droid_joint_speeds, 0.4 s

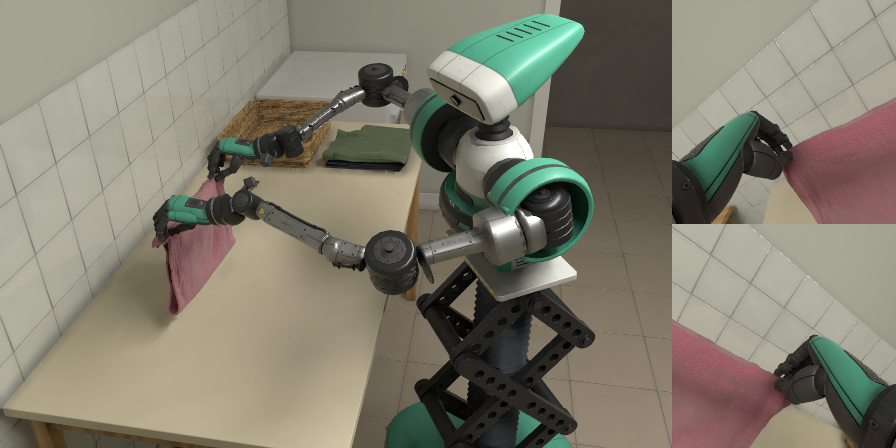R joints -60 102 59 116 15 -62 95, 588 -404 270, 55 -23 -80, 69 -41 60, 1, tips 14 37 124, 22 52 126, 2 53 128, -13 47 122, -28 49 109. L joints 81 -1 -69 55 22 -34 49, 716 -161 271, 51 -31 -80, -73 33 -60, 0, tips 16 -43 122, 21 -60 126, 3 -55 125, -13 -49 121, -28 -51 109. Torso joints 269. Base. Camera 676 1178 1046, -21 -83 -52, -96 27 -4

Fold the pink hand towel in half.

[0.39, -0.29, -0.47, 0.17, -0.24, 0.10, 0.04, 1.00, 0.000, 0.000, 0.000, 0.000, 0.000, 0.000, 0.000, 0.000, 0.000, 0.000, 0.000, 0.000, 0.000, 0.000, 0.000, -0.04, 0.01, -0.16, 0.22, -0.32, -0.10, 0.43, 1.00, 0.000, 0.000, 0.000, 0.000, 0.000, 0.000, 0.000, 0.000, 0.000, 0.000, 0.000, 0.000, 0.000, 0.000, 0.000, -0.002, 0.000, 0.000, 0.000]
